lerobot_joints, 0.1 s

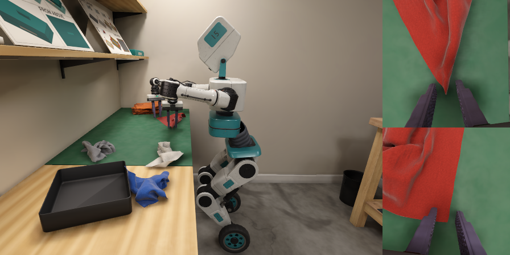R joints 83 39 -73 77 -89 101 -84, 529 -226 23, -8 13 -99, 84 54 0, 35. L joints 102 23 -97 112 -82 75 10, 377 7 23, 3 -15 -99, -98 -21 0, 36. Torso joints 223. Base. Camera 172 1336 443, 6 -95 -31, -100 -7 2
{"right_j1.pos": 83.0, "right_j2.pos": 38.7, "right_j3.pos": -72.6, "right_j4.pos": 77.3, "right_j5.pos": -89.4, "right_j6.pos": 100.7, "right_j7.pos": -83.9, "right_grip.pos": 27, "left_j1.pos": 102.4, "left_j2.pos": 22.7, "left_j3.pos": -97.0, "left_j4.pos": 111.6, "left_j5.pos": -81.6, "left_j6.pos": 75.4, "left_j7.pos": 10.1, "left_grip.pos": 28, "t1.pos": 222.8, "forward.pos": 0.0, "left.pos": 0.0, "turn_left.pos": 0.0}

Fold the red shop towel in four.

{"right_j1.pos": 82.3, "right_j2.pos": 39.1, "right_j3.pos": -72.6, "right_j4.pos": 77.8, "right_j5.pos": -89.8, "right_j6.pos": 99.8, "right_j7.pos": -83.7, "right_grip.pos": 27, "left_j1.pos": 101.8, "left_j2.pos": 22.6, "left_j3.pos": -97.5, "left_j4.pos": 111.7, "left_j5.pos": -82.6, "left_j6.pos": 74.8, "left_j7.pos": 10.5, "left_grip.pos": 28, "t1.pos": 222.9, "forward.pos": 0.0, "left.pos": 0.1, "turn_left.pos": 0.0}
